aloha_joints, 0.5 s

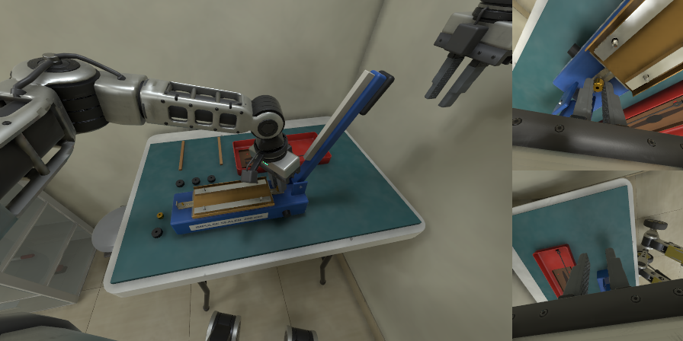R joints 120 38 -112 67 -68 96 -84, 532 -284 324, 0 0 -100, -94 -34 0, 24. L joints 90 21 -102 97 87 -66 -143, 439 4 106, 7 -19 -98, 63 77 -11, 14. Torso joints 364. Base. Head 9 47. Camera 119 13 497, 67 11 -73, 16 -99 0
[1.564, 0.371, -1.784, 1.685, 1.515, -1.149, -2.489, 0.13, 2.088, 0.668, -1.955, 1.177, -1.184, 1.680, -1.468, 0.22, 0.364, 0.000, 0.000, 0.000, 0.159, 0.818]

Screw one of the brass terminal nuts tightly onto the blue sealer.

[1.561, 0.369, -1.785, 1.685, 1.511, -1.151, -2.446, 0.23, 2.088, 0.668, -1.955, 1.176, -1.184, 1.681, -1.468, 0.22, 0.364, 0.000, 0.000, 0.000, 0.157, 0.816]
